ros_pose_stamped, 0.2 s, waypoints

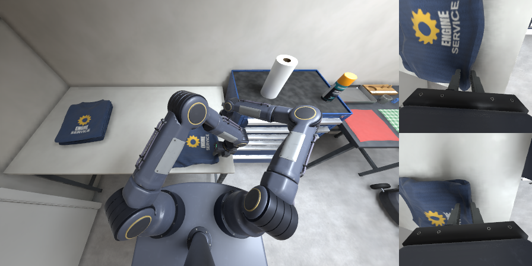R 532 -98 870, -4 34 -94, 3 -94 -34, 24. L 357 -103 871, 6 34 -94, 2 -94 -34, 24. Base. Head 0 57. Camera 44 -2 1587, 54 0 -84, 0 -100 0
right_pose: {position: {x: 0.5319, y: -0.0985, z: 0.8699}, orientation: {x: -0.985, y: -0.017, z: 0.019, w: 0.170}}
right_gripper: {position: 0.0239}
left_pose: {position: {x: 0.3574, y: -0.1029, z: 0.8708}, orientation: {x: -0.985, y: -0.006, z: -0.030, w: 0.172}}
left_gripper: {position: 0.0236}
base: {forward: 0.0000, left: 0.0000, turn_left: 0.000}
head: {pan: 0.000, tilt: 0.999}

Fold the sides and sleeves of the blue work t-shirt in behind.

right_pose: {position: {x: 0.5317, y: -0.0994, z: 0.9007}, orientation: {x: -0.989, y: -0.014, z: 0.020, w: 0.147}}
right_gripper: {position: 0.0279}
left_pose: {position: {x: 0.3573, y: -0.1034, z: 0.9021}, orientation: {x: -0.988, y: -0.007, z: -0.032, w: 0.148}}
left_gripper: {position: 0.0276}
base: {forward: 0.0000, left: 0.0001, turn_left: 0.000}
